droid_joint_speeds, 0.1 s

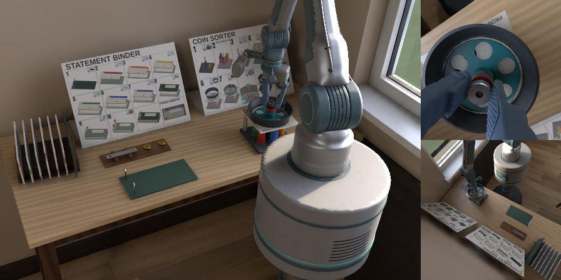R joints 10 33 124 0 23 32, 463 -75 154, -1 0 -100, 68 74 0, 26. Torso joints 248. Base. Camera -825 689 1076, 74 -32 -59, -37 -93 3

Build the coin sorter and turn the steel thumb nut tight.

[0.06, 0.04, -0.08, 0.00, 0.05, 2.10, 0.77, 0.000, 0.000, 0.000, 0.00]
